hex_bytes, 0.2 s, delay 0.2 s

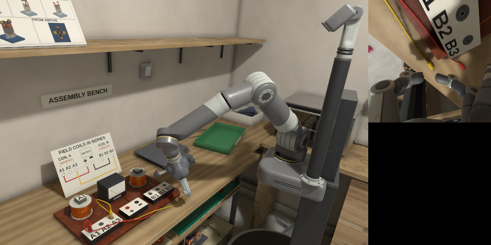R 41 690 985, 30 94 18, -28 -10 96, 24, tips 0 -25 158, 30 125 157, 0 22 160, -30 124 157. Base. Camera 743, 2 36 93, 100 -5 0

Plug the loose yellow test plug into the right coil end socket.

83A7F48CC800800800D90800800800800800800800800800800800800800800800
